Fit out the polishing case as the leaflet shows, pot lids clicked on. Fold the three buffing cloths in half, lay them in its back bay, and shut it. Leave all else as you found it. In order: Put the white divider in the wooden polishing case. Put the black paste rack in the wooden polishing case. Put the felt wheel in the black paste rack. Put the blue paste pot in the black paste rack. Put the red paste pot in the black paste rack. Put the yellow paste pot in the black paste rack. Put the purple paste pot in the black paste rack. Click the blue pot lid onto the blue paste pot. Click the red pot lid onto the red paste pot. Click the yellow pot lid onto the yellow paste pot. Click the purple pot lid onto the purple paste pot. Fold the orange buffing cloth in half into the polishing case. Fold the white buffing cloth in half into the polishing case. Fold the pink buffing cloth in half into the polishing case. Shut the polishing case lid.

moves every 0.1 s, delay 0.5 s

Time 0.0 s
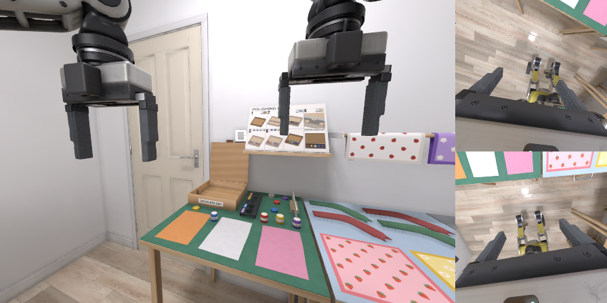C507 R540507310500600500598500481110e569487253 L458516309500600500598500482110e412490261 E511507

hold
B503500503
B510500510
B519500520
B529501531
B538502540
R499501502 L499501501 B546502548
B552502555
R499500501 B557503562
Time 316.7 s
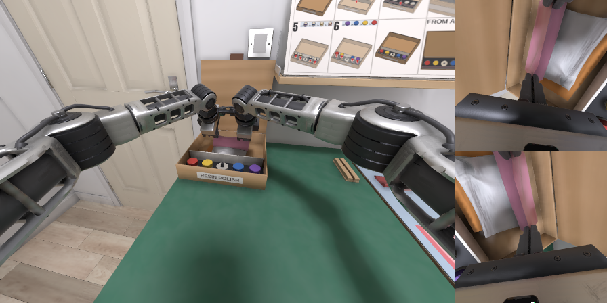C534 R521580383511584553516446583002e562533299 L491579389511584553484554418002e438537305 E503533

R497510486491500502500 L498510487490500502500
R498508489493500501500 L498508489492500502500
R499505493495500501500 L499506492495500501500
R499502497497500501500 L499503496497500500500
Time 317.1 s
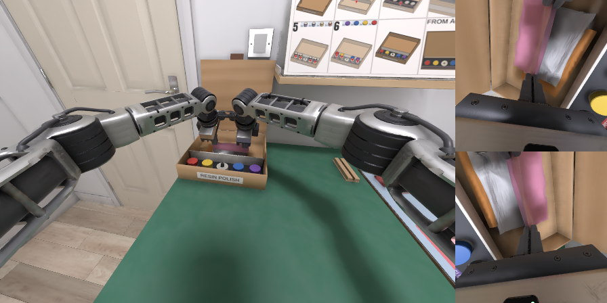C534 R520585377508590542517457589002e562535299 L489585383509590543482543412002e438539305 E503533

R500501499
hold
hold
hold
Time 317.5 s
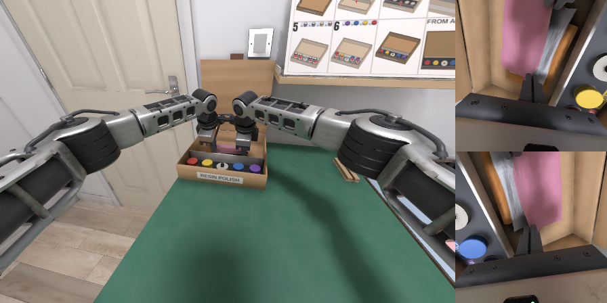C534 R519589371506595530518470594002e561537299 L488589377506595529481530406002e440540305 E503533

R500500500500500500514 L500500501500500500514
hold
L500500500
hold
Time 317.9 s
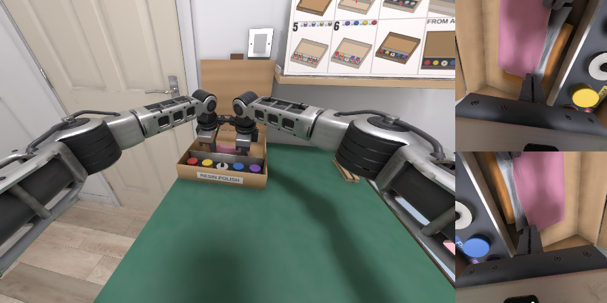C534 R518589370505596527518472594002e561537299 L488589376506596527481527406002e440540305 E503533

hold
hold
R500497500 L500498500
R500493501 L499493500
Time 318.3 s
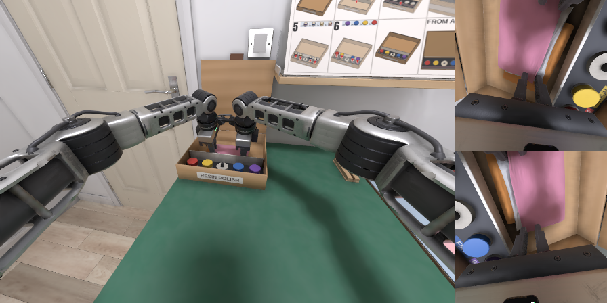C534 R518589370505596527518472594016e561537299 L488589377506596527481527406016e441540305 E503533

R500488501 L499487500
R500483500 L499483500501500501500
R501480498500501499506e499486499 L499480499501500501506
R501478495 L498477496
R500475492500500500512 L496475493500499500513
R500474489 L496474490
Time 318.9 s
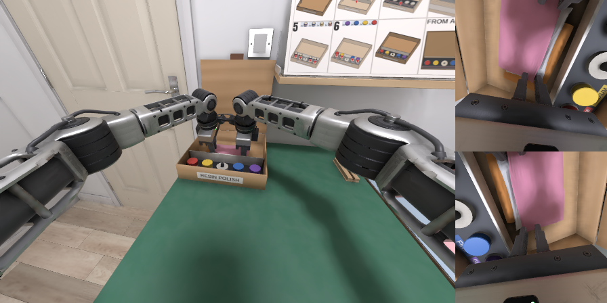C534 R518588370505596527518472594016e561537299 L488588376506596527481527406016e440539305 E503533

R500476489500500500506 L496477490500500500505e490486497
R500482492 L496482492
R500490495 L498490495
L500497498
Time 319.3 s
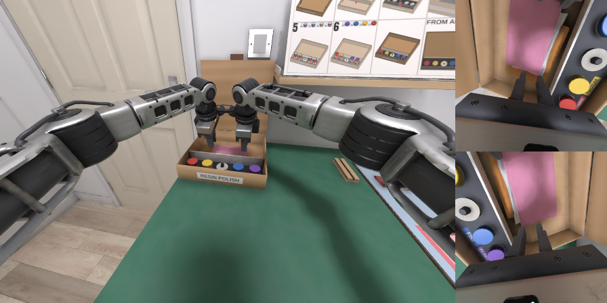C534 R519580369506596527519472594022e561532299 L487580376505596528481528406022e440535305 E503533

L500499500
hold
R500500500
hold
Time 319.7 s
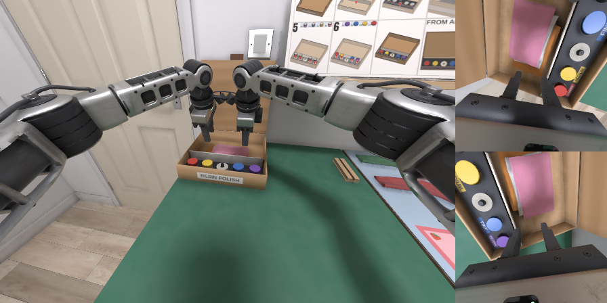C534 R519569365506596528519472594040e564527298 L486569372505596528481529406040e435530304 E503533

hold
R501499495499500500500 L497496503502502503500
R502498488499500500503 L493492506505504506503
R503497483 L490487508507506508500
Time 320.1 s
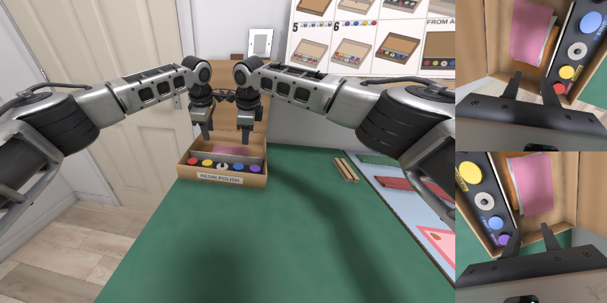C534 R519569365506596527519472594040e564526297 L485568371505596528481528406040e435529303 E503533

R503496479499500501500 L488484510509508510503
R503496477e519494495 L487483512510509512500
R503496477499500500500 L487483512510509512500
R503496478498500500500 L488482512510509512500
R504496478498500500504 L488482511510509512503
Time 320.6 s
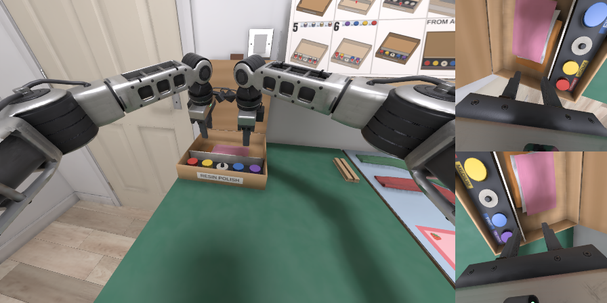C534 R519568361506596527519473594043e566526297 L483566373501595532476532408043e435528303 E503533

R506496477 L489482511510508511500
R507496477499500501500 L489481511510508511500
R510496477498500501500 L491480511510509512500
R513496478498500500503 L492479511510509512503e494489495
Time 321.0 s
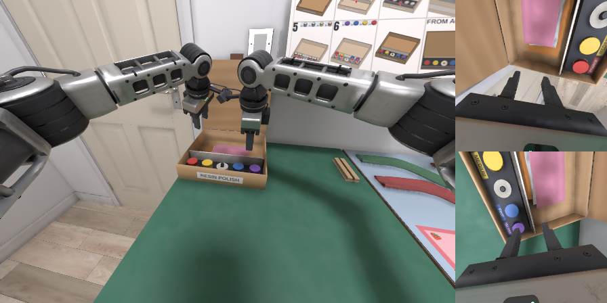C534 R520566351505597526519474595043e574524295 L478558378490588547457539418044e434524302 E503533

R514497478 L492479510510508511500
R515497477498500500500 L493478510510508511500
R516497477e520497489 L494478510509509512500
R516497478499500500503e520497488 L494478510509509512503
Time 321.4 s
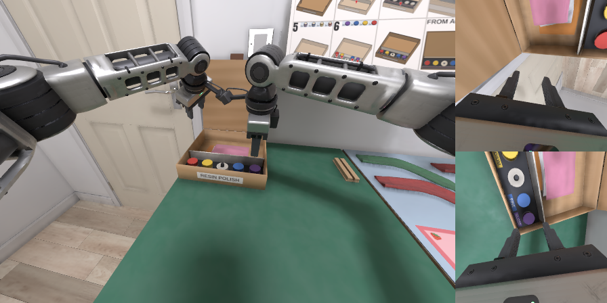C534 R523564341504597524519476595047e582523293 L473550383482577561440541431047e431521301 E503533

R516498478499500500500e520499488 L494477509510509511500
R516498478498500500500 L495477509510509511500
R517499478498500500500 L496477508510508511500
R519501478498500501503 L498478507510508511503
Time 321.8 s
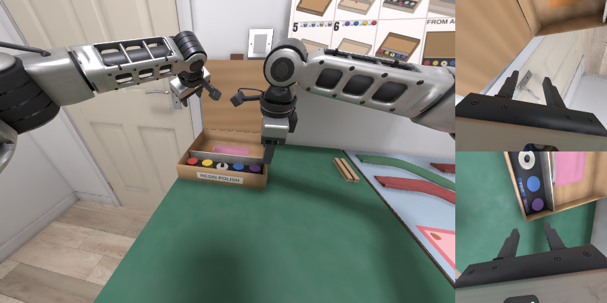C534 R530563331505597522519478596050e590523289 L470540388479563575425538446050e429517299 E503533

R520501479 L499477507510509512500
R520502479499500500500 L499477506510509512500
R520502479 L499477506510509511500
R520502480498500500503 L499476506510509511503
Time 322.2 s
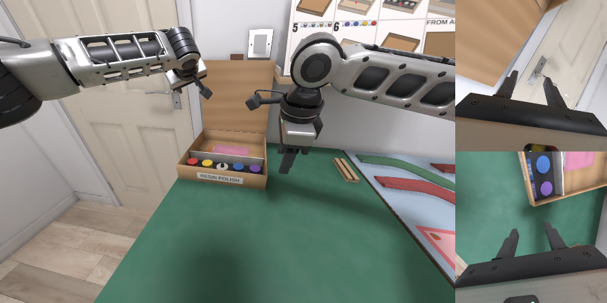C534 R537562321504598520519479596053e599522284 L467530392480547586412530463053e425514297 E503533

R520502479 L500476505510509511500
R520502480 L501478505510508511500
R516501484499500500500 L500483504508506509500
R510501489 L500488503505504506500
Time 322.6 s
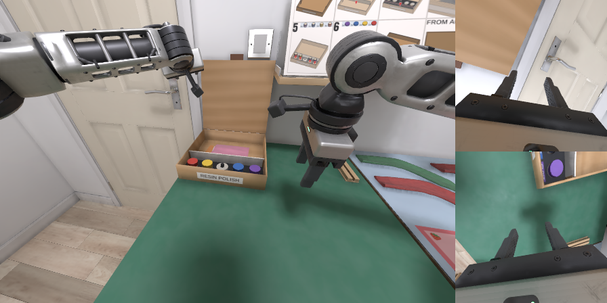C534 R546563311503598519519481596056e609524277 L466520395485530594404518479056e422512295 E503533

R505501495499500500500 L500494501
L500498500501501500500
R500500500
L499501500500500500500
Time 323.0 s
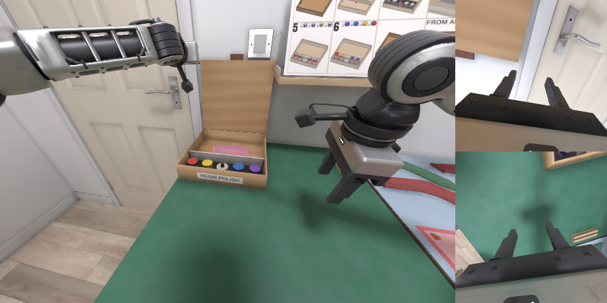C534 R555563302503598518519482596059e617527268 L466510397494514599400503493059e419511293 E503533

B500500499
L500500500 B500500489
B500500472
R501500500 L502500500 B500500456
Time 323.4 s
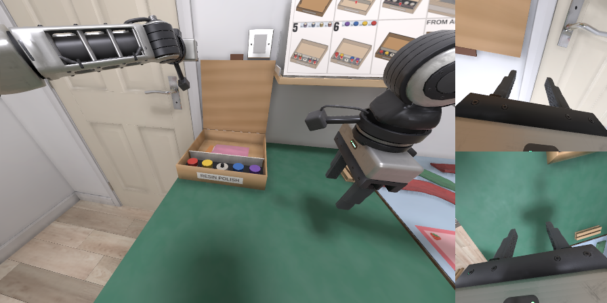C534 R557564300503599517519483597059e619527264 L466507398497510599400500497059e418511293 E503533

L503500500 B500500446
Le502497499 B500500445
B500500452
B500500466
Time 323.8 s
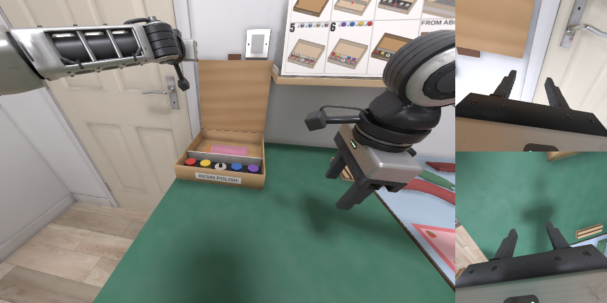C534 R557563300503599516519483597059e619527266 L466508398496511599400500496059e417511292 E503533

B500500485
R499500500 L497500500
hold
hold
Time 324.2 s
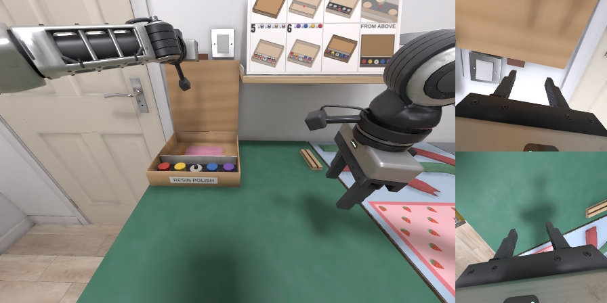C534 R556563300503599517519483597059e618527267 L467507398496511599400500496059e417510291 E503533

hold
hold
hold
L500500505
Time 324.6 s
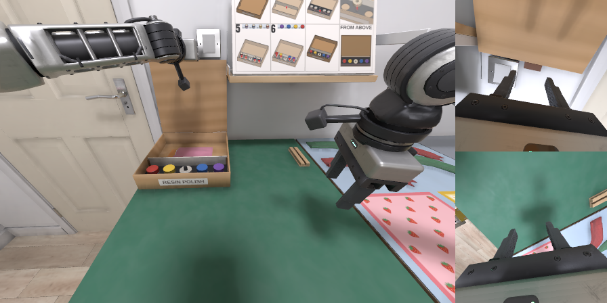C534 R556563300503599517519483597059e620527264 L466507398496511599400500496059e418510292 E503533

L499500510
L499501515
L499501519500500500497
L499501521
L499501520
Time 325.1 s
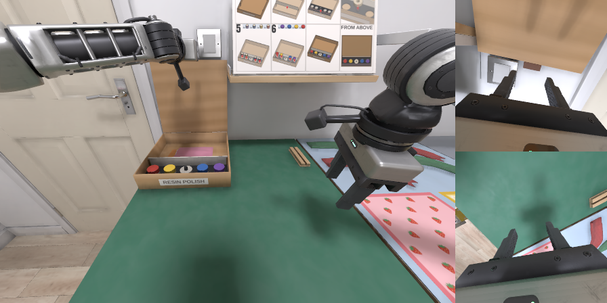C534 R556563300503599517519483597059e619527265 L466507398496511599400500496059e418510292 E503533

L499500515
L499500510
L499500505
hold
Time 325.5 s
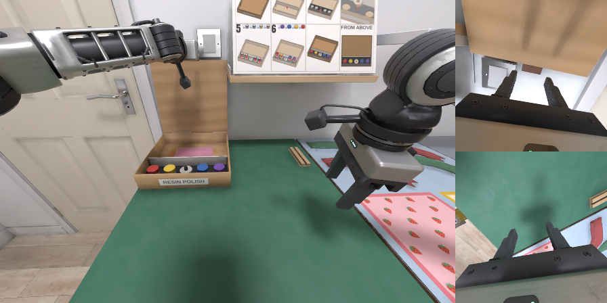C534 R556563300503599517519483597059e619527265 L466508405496511599400500496056e422512295 E503533

hold
L500500500
L499500502500501500500
L499500505
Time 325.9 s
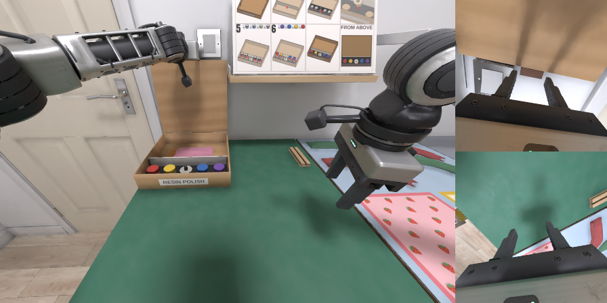C534 R556563300503599517519483597059e619527265 L465508411496511599400500496056e428513297 E503533

L499500506
L500500505
L499500505
L499500506500500499500
L500501506
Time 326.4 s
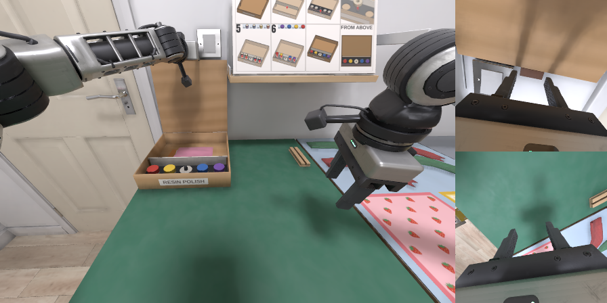C534 R556563300503599517519483597059e619527265 L465508412497511599400500497056e428514297 E503533

L500501505
L500500505
L500500506
L500500506
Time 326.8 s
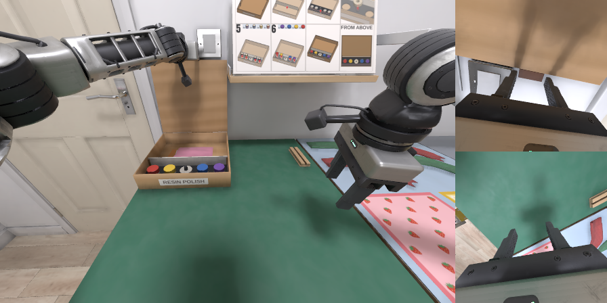C534 R556563300503599517519483597059e619527265 L465508415497511599400500497056e430514298 E503533

hold
L500500500
hold
hold
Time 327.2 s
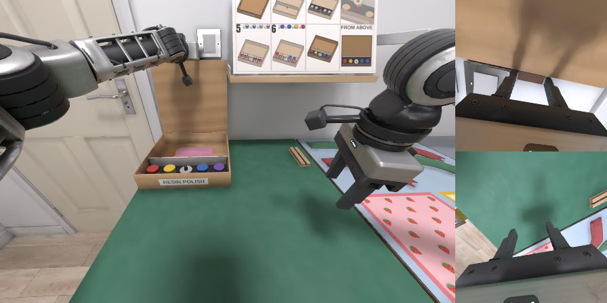C534 R556563300503599517519483597059e619527265 L465508417497511599400501497056e433515299 E503533

hold
hold
hold
L500499500500500500495
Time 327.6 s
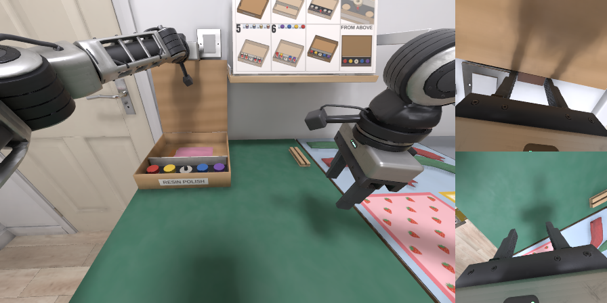C534 R556563300503599517519483597059e619527264 L465508418497511599400501497056e435516300 E503533

hold
L500500500500500500495
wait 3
L499500500500500500495
hold
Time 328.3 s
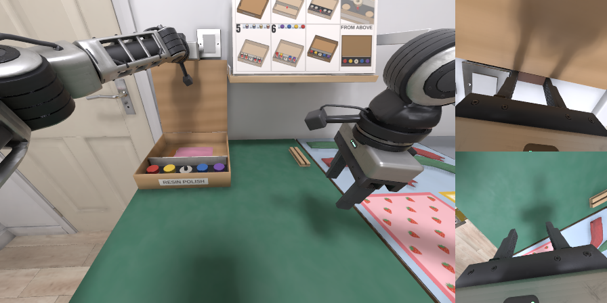C534 R556563300503599517519483597059e619527265 L465508418497511599400501497050e435516300 E503533

L499500498500500501504
L499499494501500501500
L499499490
L499499487
L500499482500500501500
L500499478
L500499476500501501500
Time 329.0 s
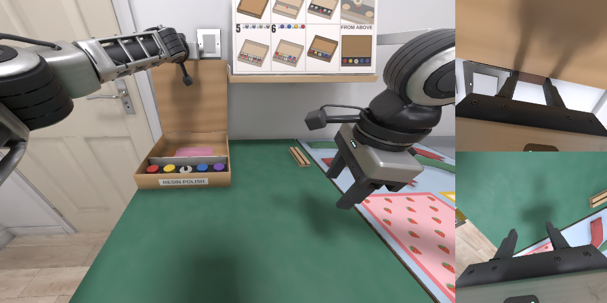C534 R556563300503599516519483597059e619527264 L465508417497510599400501497050e434516300 E503533

L500500476501501501500
L500501475
L500501475
L500502476500501500500
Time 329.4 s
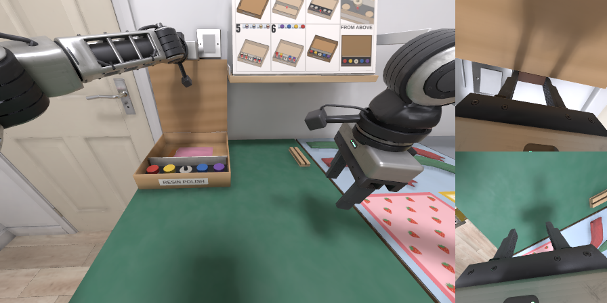C534 R556563300503599516519483597059e619527265 L465507411496509600400500496049e428514298 E503533

L500503476501501500500
L499504475
L499504476500501501500e485497490
L499505476501501501500e487497490
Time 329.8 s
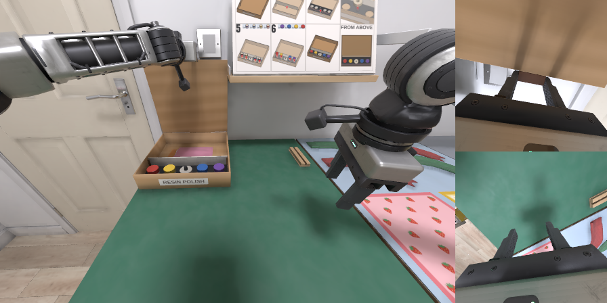C534 R556563300503599516519483597059e619527264 L465507400496507600400500496050e419513294 E503533

L500506476
L500507476
L499507477
L499508477501500500500
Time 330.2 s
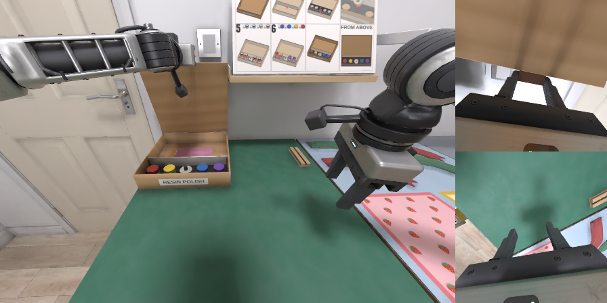C534 R556563300503599516519483597059e619527264 L466509389496506600400500496050e412513290 E503533

L500509478
L500508480
L499507484501501500500
L499505488
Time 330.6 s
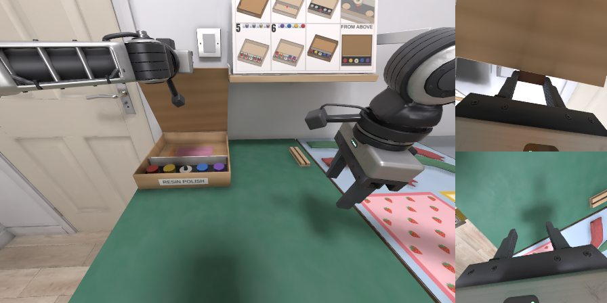C534 R556563300503599516519483597059e619527264 L466512379497505600400500497050e407512287 E503533

L500503492
L500501495
hold
hold
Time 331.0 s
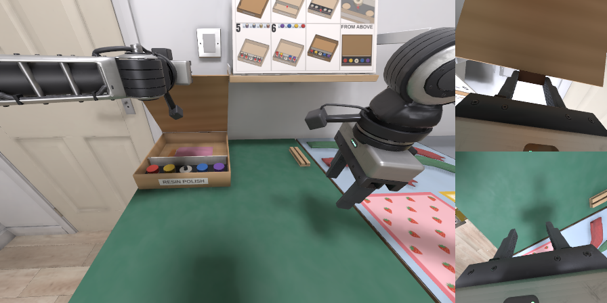C534 R556563300503599516519483597059e619527264 L466516370497504600400500497050e403514285 E503533

hold
L499499497
L498500493500499500500
L499502489
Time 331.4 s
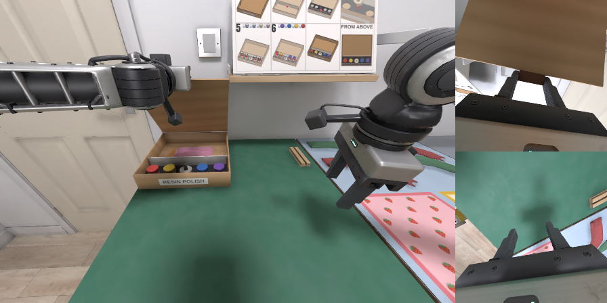C534 R556563300503599516519483597059e619527264 L467518367497503600400500497050e402515284 E503533

L499505486
L499509483501500500500
L499513480
L500515478501500501500
L500517478501499501500e496502499
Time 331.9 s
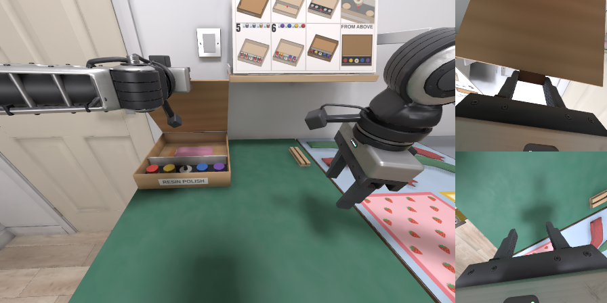C534 R556563300503599516519483597059e619527264 L466519365497503600400500497050e401515284 E503533

L499518479501499501500
L499519480
L498521481501499501500
L498522482
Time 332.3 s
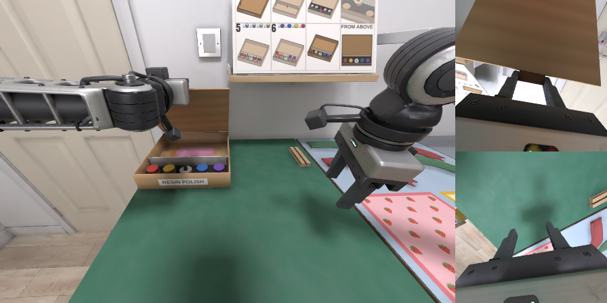C534 R556563300503599516519483597059e619527264 L467524358497502600400501497050e399517283 E503533

L499523484
L499523485500499502500
L499525486
L499526487
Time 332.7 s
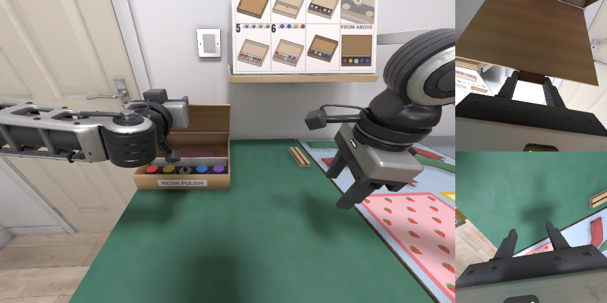C534 R556563300503599516519483597059e619527264 L467533349497499600400501497050e398520283 E503533

L500526488e506509508
L500527489e508509509
L500527491
L500527492
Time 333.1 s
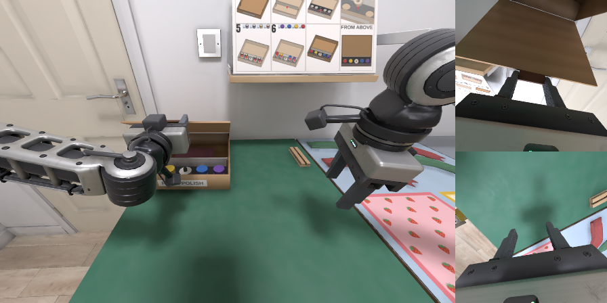C534 R556563300503599516519483597059e619527264 L467543342497497600400502497050e399525285 E503533

L500528493497499502500
L501528494e504519506
Re500500500 L501526496497499501500e501523502
L501523498496499501500e499523500
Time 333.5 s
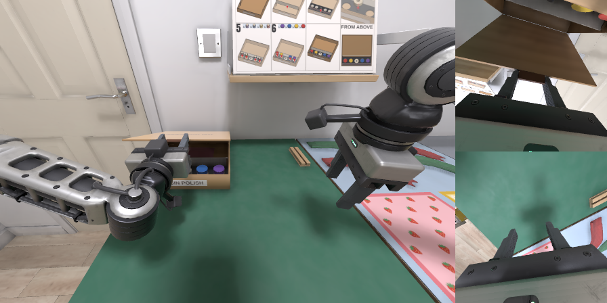C534 R556563300503599517519483597059e619527265 L467554336497497600400501497050e401530288 E503533

L501519499496499502500e498519499
L501516500497500501500e499515498
L501514500498500501500
L501511501498499501500
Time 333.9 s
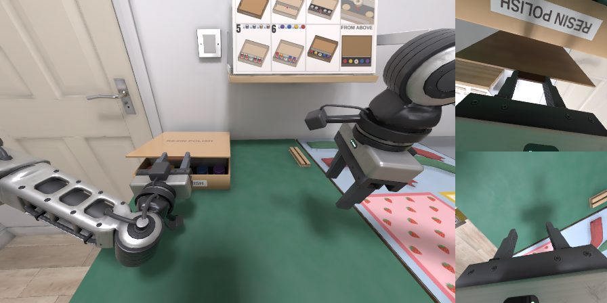C534 R556563300503599517519483597059e619527265 L467566333497500600400501497050e403538291 E503533

L501509501
L501508501498499501500e500507500
L501507501e500511498
L501505501498500501500e500509497
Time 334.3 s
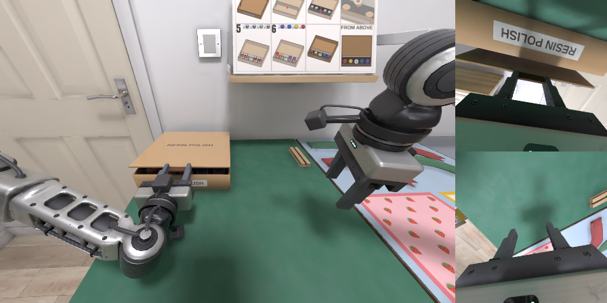C534 R556563300503599517519483597059e619527265 L467574332497504600400501497050e403546290 E503533

L501504501
L501503502
hold
hold
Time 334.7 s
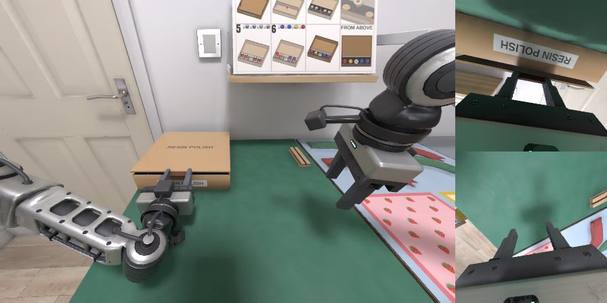C534 R556563300503599516519483597059e619527265 L467578332497506600400500497050e403549290 E503533

hold
L501500502
L501501502
L501502502
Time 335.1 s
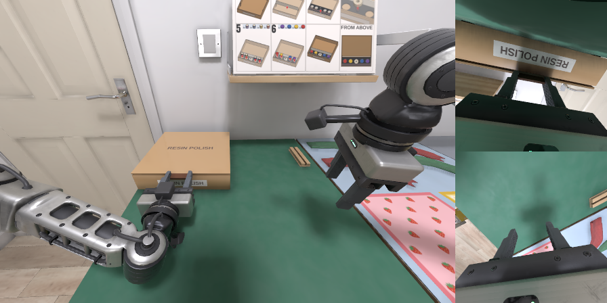C534 R556563300503599517519483597059e619527265 L467580332497507600400500497050e402552289 E503533

L501502502
L501502502
hold
L501503502
L501504502
L500500501
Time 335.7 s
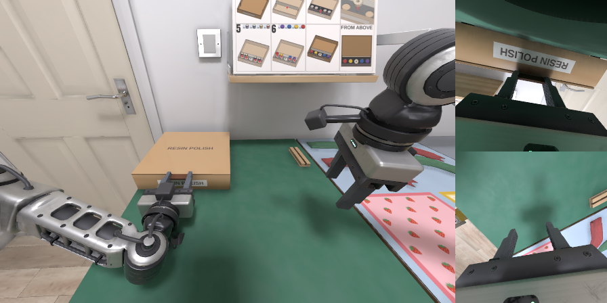C534 R556563300503599517519483597059e619527265 L467580332497507600400500497050e402552289 E503533

hold
L501500501
hold
hold
hold
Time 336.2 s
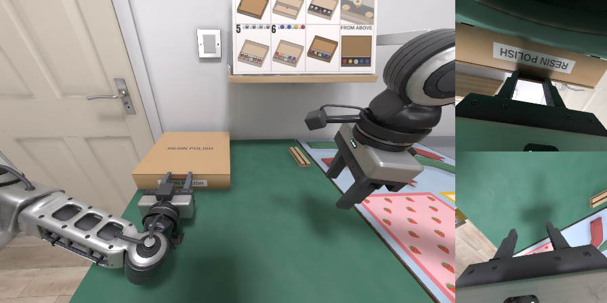C534 R556563300503599517519483597059e619527265 L467580332497506600400500497050e402553289 E503533

L501501502
L501502502500499500500
hold
L501503502
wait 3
